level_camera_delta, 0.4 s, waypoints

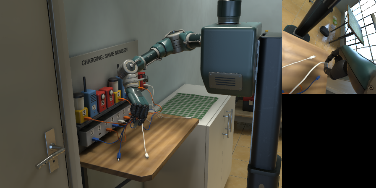R -34 476 1168, -24 96 -11, 67 8 -74, 3, tips 16 34 123, 21 60 125, 7 45 63, -10 43 56, -22 42 51. Base. Camera 625, -1 29 96, 100 3 0

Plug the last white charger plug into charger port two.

R489477508494553503497t506522491i499477490m500500500r500500500l501499501 B500500500
